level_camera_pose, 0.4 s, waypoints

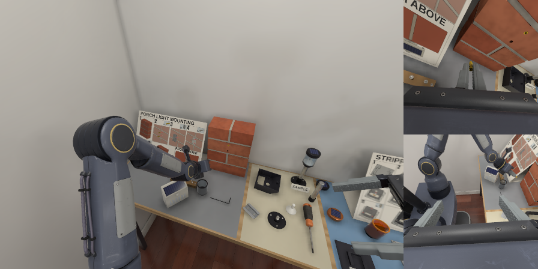R 272 304 169, -79 55 27, 32 0 95, 110. L 18 607 574, 41 60 69, 89 -45 -13, 7. Base. Camera 747, 0 59 81, 100 0 0
R568576292421555527532500595110 L505652393541560569589455487007 B500500500

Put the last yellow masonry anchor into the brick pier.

L521647395539518590574435481000
